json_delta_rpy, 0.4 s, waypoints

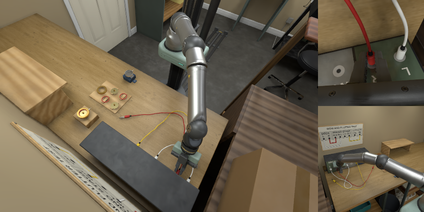R 756 444 59, 56 14 -81, 0 99 17, 12. Base. Camera 895 378 742, -45 -24 -86, -55 83 6

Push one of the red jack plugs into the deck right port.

{"arm": {"position": {"x": 17.1, "y": -1.3, "z": -0.1}, "rotation": {"roll": 0.1, "pitch": -0.8, "yaw": -0.1}, "grip": 0.00}, "base": {"forward": 0.2, "left": 0.0, "turn_left": 0.0}}
